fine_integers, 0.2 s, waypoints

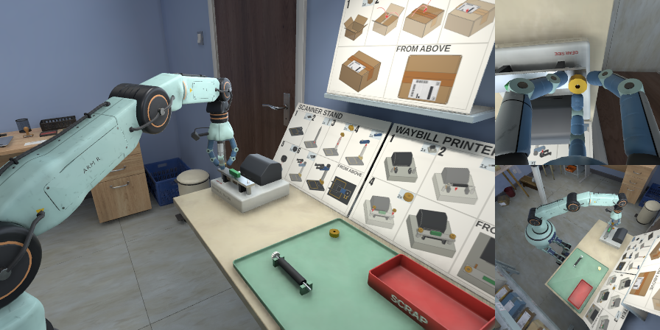R 597 289 109, 0 0 -100, 66 75 0, 30, tips 0 -23 146, 20 11 147, -20 11 147. Base. Camera 32 -499 488, 60 70 -37, 75 -67 -5
59729,28861,10899,-11000,-29395,66,3024,0,-2346,14645,2001,1145,14659,-1985,1130,14680,0,0,0

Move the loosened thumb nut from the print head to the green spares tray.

59701,28835,10920,-17797,-25914,167,3041,0,-2291,14644,1952,1145,14655,-1999,1131,14676,1,1,0
